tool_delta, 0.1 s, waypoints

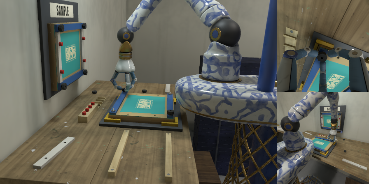R -53 331 1217, 1 100 0, 97 -1 -25, 29, tips 0 -22 132, 19 11 132, -20 11 132. Base. Camera 384, 1 27 96, 100 -3 0

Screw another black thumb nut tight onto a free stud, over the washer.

R501500500500500474499t500500500i499500500m501500500 B500500500
